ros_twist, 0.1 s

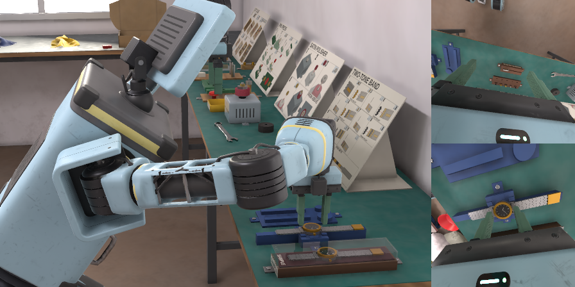R 545 -178 56, -1 0 -100, 100 -2 -1, 44. L 371 222 287, 0 0 -100, 0 100 0, 110. Base. Camera 145 -1510 693, 12 94 -31, 99 -13 0

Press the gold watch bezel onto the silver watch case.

right_twist: {linear: {x: 0.009, y: 0.002, z: 0.090}, angular: {x: 0.00, y: 0.00, z: 0.00}}
right_gripper: {position: 0.084}
left_twist: {linear: {x: 0.000, y: 0.000, z: 0.000}, angular: {x: 0.00, y: 0.00, z: 0.00}}
left_gripper: {position: 0.110}
cmd_vel: {linear: {x: 0.000, y: 0.000}, angular: {z: 0.00}}
